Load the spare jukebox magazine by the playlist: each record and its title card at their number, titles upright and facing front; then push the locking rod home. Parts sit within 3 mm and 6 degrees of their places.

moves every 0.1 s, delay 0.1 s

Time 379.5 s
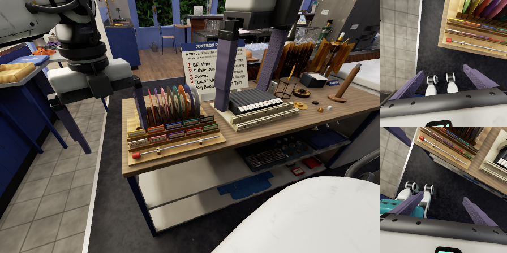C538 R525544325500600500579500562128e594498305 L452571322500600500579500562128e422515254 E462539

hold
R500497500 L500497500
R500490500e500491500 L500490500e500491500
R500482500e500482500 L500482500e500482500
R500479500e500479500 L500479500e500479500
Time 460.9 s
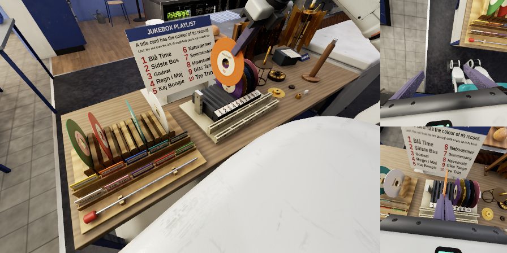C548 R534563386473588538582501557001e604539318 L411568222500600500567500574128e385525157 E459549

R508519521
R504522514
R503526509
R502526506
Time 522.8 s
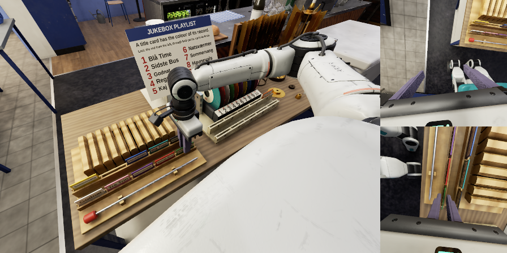C548 R492623328500600500447500585018e565546341 L411568222500600500567500574128e385525157 E459549

hold
R500499500499500501482
hold
hold
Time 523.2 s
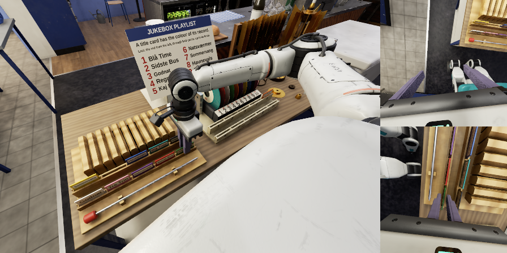C548 R492624328500600499447500585018e566547341 L411568222500600500567500574128e385525157 E459549

hold
hold
hold
R500499500
R500491500
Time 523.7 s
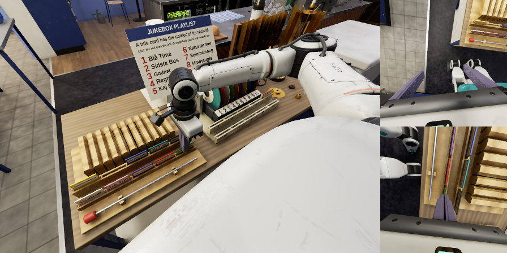C548 R492624328499600499447500585002e566547341 L411568222500600500567500574128e385525157 E459549

R500482500
R500472500
R501467501e502484501
R508470506
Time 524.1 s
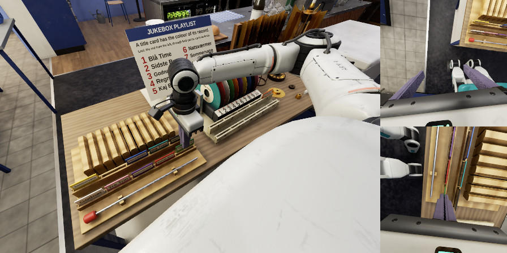C548 R492616328499600499447500585002e566544341 L411568222500600500567500574128e385525157 E459549

R516477513500500499500
R527488521
R536496528
R540499531500499500500
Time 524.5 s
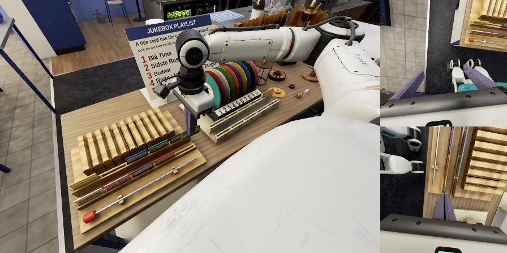C548 R497606332500600500447500585002e574539339 L411567222500600500567500574128e385525157 E459549

R540499532
R540499532
R540499532501499499500
R540499532
